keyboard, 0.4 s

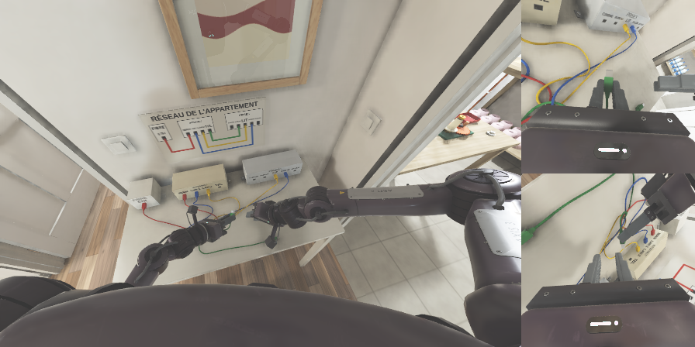R -29 607 270, -59 76 29, -77 -63 7, 25. L -120 654 286, 59 51 63, 79 -53 -31, 14. Base. Head 5 52. Camera 738, 0 79 61, 100 0 0

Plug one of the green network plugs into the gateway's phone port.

R> d37 f14 s13 k16 e18 l7 z2 L> a22 f2 w39 k10 q12 j14 x14
